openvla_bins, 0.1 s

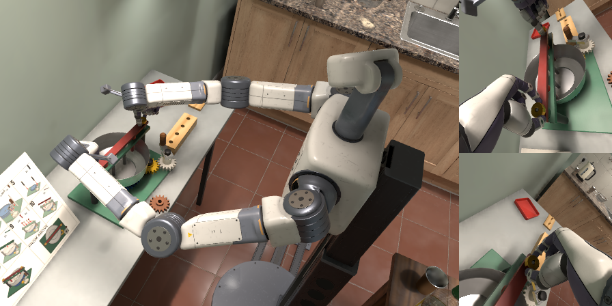R -301 -117 1440, -17 65 74, 26 -70 67, 12, tips 16 28 124, 15 65 125, 7 45 62, -10 43 56, -22 42 51. L -421 50 1266, -17 65 74, -2 75 -66, 11, tips 16 -28 123, 23 -62 125, 7 -45 63, -10 -43 56, -22 -41 51. Base. Camera 1227, 17 -65 -74

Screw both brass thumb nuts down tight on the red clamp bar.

128 128 128 128 128 128 0 126 120 131 127 135 131 128 128 128 128 128 128 128 128 128 128 128 128 128 128 128 0 129 136 131 129 120 132 128 128 128 128 128 128 128 128 128 128 128 128
